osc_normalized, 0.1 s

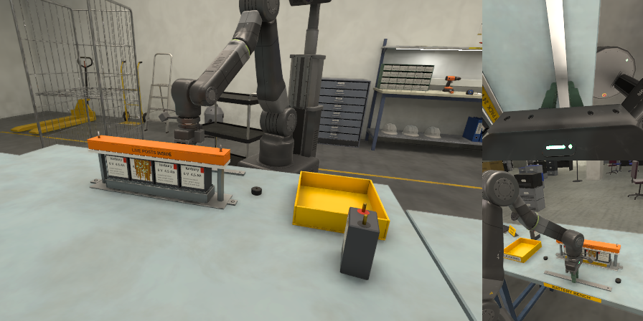R 491 -62 14, 0 0 -100, -92 -40 0, 21. Base. Camera 1039 566 321, -75 -58 -33, -62 78 3

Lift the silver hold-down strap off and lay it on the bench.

[-0.002, 0.000, 0.000, 0.000, 0.000, 0.000, -0.12, 0.000, 0.000, 0.000]
